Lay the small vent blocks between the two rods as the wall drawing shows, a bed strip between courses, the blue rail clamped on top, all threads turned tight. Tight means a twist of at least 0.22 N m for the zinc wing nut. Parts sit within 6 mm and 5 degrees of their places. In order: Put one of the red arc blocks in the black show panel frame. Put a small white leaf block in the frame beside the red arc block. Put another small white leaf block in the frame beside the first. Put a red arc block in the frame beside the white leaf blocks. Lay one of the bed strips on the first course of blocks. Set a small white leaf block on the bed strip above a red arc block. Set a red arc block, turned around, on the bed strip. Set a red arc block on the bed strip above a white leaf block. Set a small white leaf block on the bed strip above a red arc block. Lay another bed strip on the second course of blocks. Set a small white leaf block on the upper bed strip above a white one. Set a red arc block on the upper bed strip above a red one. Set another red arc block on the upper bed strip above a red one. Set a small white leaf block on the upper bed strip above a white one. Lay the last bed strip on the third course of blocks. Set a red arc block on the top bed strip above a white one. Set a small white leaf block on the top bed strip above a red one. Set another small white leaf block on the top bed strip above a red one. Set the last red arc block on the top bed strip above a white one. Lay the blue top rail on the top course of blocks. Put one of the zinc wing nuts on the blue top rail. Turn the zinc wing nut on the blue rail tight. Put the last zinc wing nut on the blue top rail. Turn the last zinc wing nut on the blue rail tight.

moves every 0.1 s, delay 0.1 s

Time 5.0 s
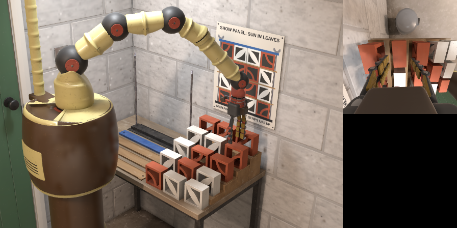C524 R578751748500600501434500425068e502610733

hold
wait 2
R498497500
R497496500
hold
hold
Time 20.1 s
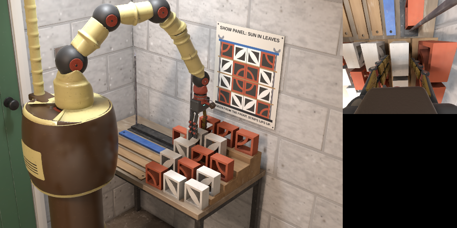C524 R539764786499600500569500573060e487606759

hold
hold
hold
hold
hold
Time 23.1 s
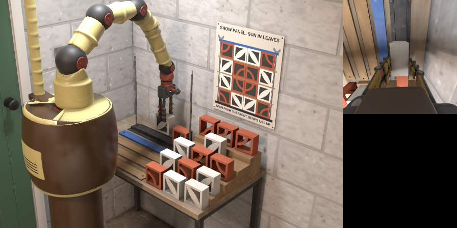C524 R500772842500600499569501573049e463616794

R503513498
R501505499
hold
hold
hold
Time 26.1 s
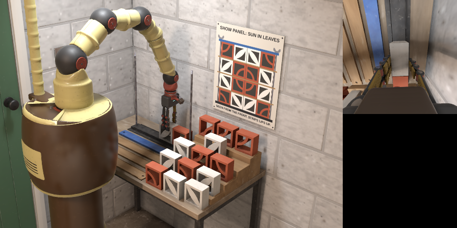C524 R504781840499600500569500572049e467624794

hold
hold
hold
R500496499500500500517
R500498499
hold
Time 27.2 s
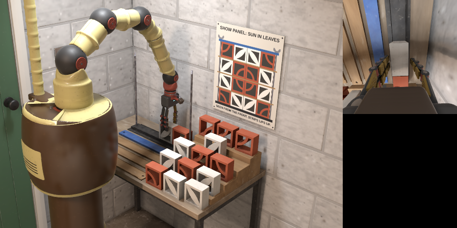C524 R504781840500600500569500572066e467624794

R500489498
R500481498
R498475497500501500503
R494471490
R488473479500502500500
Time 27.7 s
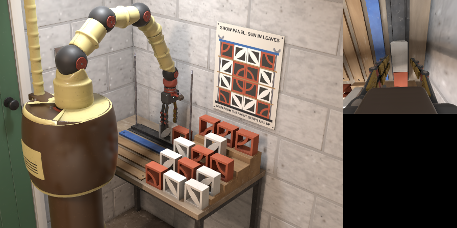C524 R503773839500600500570500572066e465615791

R488476467500503500500
R494479460500503500500
R503483454
R512485451
R517486450
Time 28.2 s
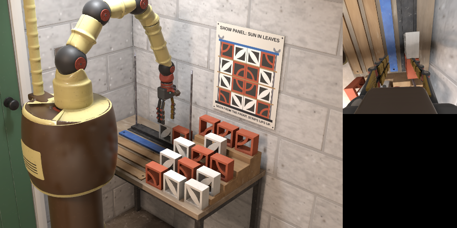C524 R501762820501600501572499569069e465600780

R520487450
R521487450499499500500
R522487451
R522488451499499500500
R522489451499499500500
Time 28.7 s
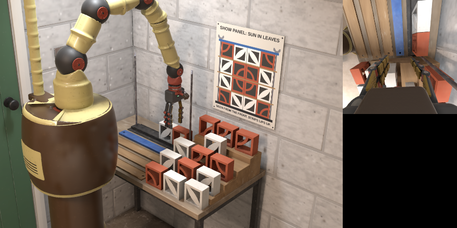C524 R511756795500600501571499570069e472593763

R522491453499499500500
R520494456499499500500
R517499463499499500500
R513505471
R508510482
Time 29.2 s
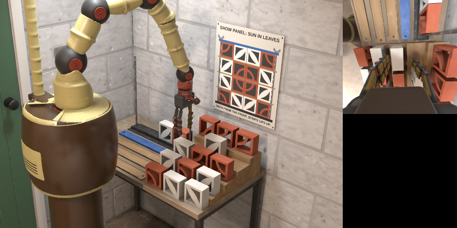C524 R521754772500600501570500571069e479591750

R503513492
R500509498
R498503500
R499498500
hold
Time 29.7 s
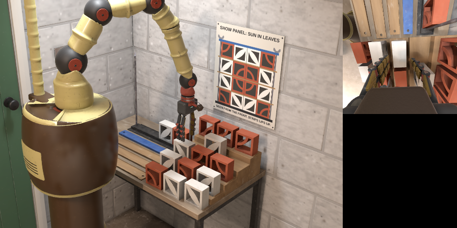C524 R523759769500600500570500571069e481595750

hold
hold
hold
R499499501
hold
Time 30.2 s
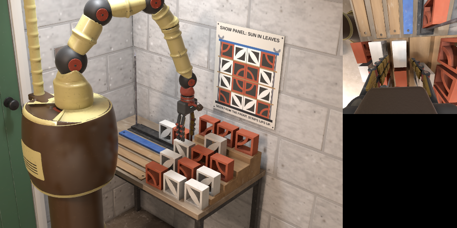C524 R523759769500600500570500571069e481595750

hold
R499499500
R498505500500499500500
R498513500
R498521500
R499523500
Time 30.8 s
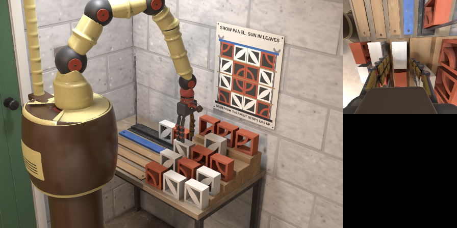C524 R523763769499600500569501572069e483599751

R498520500
R499513500
R498505499
hold
hold
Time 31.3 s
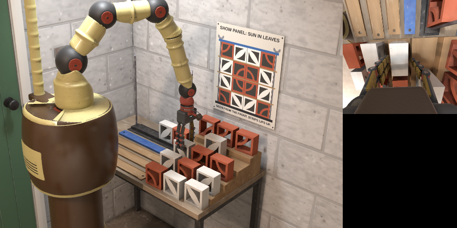C524 R522771770500600500569500572069e485605752

R499499500501500500469
R499499500
hold
hold
hold
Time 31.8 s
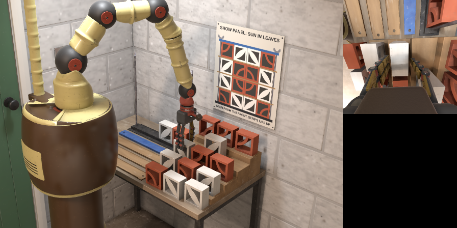C524 R522771770500600501569500572062e486605752

hold
hold
hold
hold
hold
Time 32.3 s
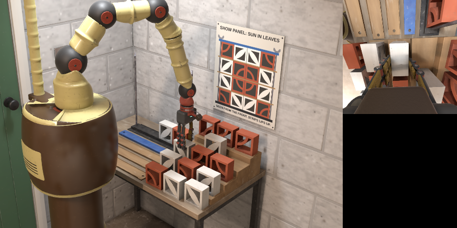C524 R522771769500600501569500572049e486605752

R499497500
R499492500
R498485500
R494476506
R488471514
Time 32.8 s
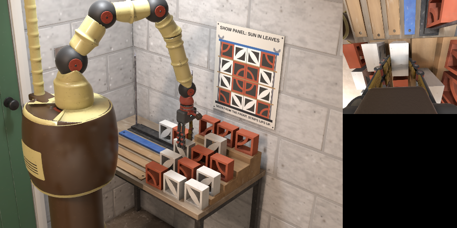C524 R522768770500600501569500572049e483601752

R481470526
R475474536499499500500
R473480543
R472485546
R473487547
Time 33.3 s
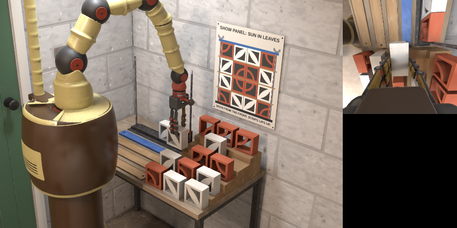C524 R511757787500600499569500572049e472592763

R473487546
R473488547
R473489547501499500500
R473490547
R474490547
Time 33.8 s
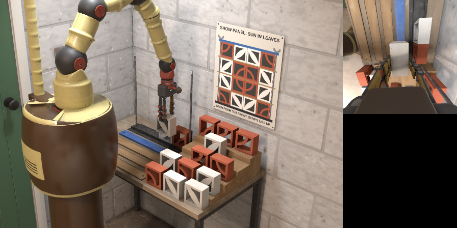C524 R497752812501600499568500573049e460591776

R475490547
R475491547
R475493548
R476495548
R478499546
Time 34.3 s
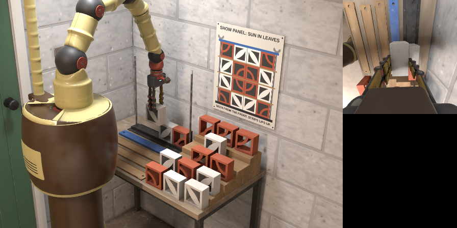C524 R484750837501600499568501573049e449594789

R482504543
R489513536
R498522528
R506531519
R513536512502501500500
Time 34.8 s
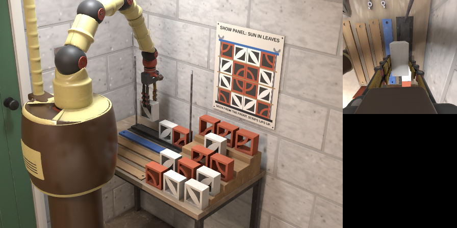C524 R478758857500600498568501573049e447608800

R514535505
R512529501
R507520499
R504513498
R502505498
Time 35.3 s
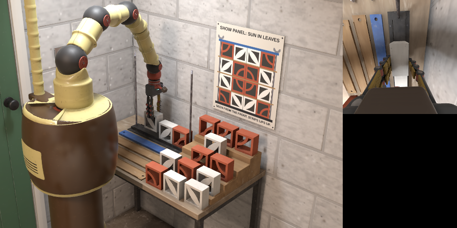C524 R483775859500600499569500572049e451622803

R501499499
hold
hold
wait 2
R501496497
hold
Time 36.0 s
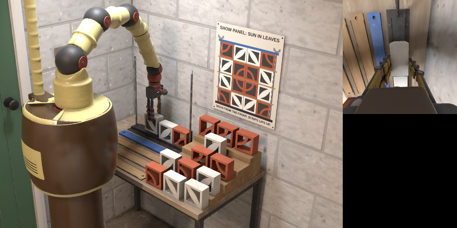C524 R483777859501600500569500572049e452623803

hold
hold
R501498497
R503500495501500501500
R505502494
R505502494
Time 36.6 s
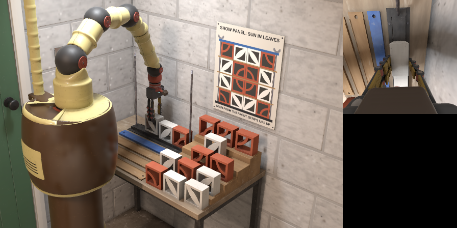C524 R484778858500600500569500572049e453624803

R503502496
R501502498
R500502499
R499501499
hold
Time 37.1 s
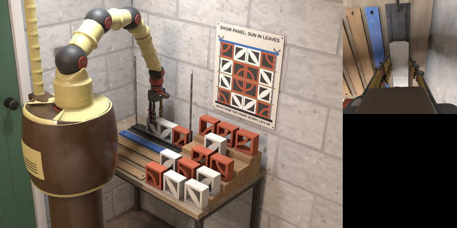C524 R485781857500600500569500572049e454626803

hold
R500496499
hold
hold
hold
R500498498500500500517
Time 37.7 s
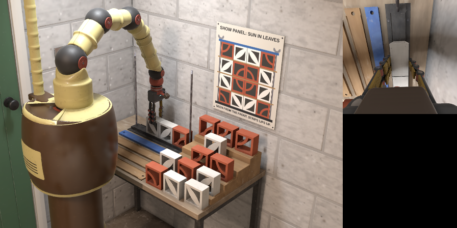C524 R485781857500600500569500572049e454626803

hold
hold
hold
hold
hold
hold
